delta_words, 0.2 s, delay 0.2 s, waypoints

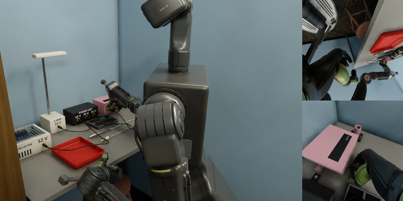R -242 602 1472, -43 90 10, 61 22 76, 1, tips 18 33 107, 19 54 109, 6 45 63, -11 43 56, -22 42 51. L -146 526 804, 6 -19 98, -15 -97 -18, 14, tips 17 -27 106, 17 -67 107, 7 -44 74, -10 -41 66, -22 -39 59. Base. Camera 624, 1 33 94, 100 -2 0

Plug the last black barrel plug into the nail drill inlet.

R right 1 down 1 near 1 tipaway 0 close 1t501512493i504484489m500499500r500500500l501500501 L left 1 away 1 open 1t500501500i500500500m500500500r500500500l500500500 B500500501
